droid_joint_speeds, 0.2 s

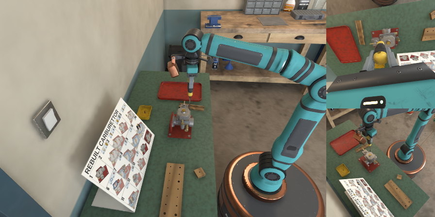R joints -4 -7 89 0 97 -18, 575 33 286, 0 -1 -100, -37 93 0, 31. Camera 338 846 871, 33 -67 -66, -91 -41 -4

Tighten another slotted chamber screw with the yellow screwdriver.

[0.00, 0.01, -0.04, 0.00, 0.03, 0.00, 0.80]
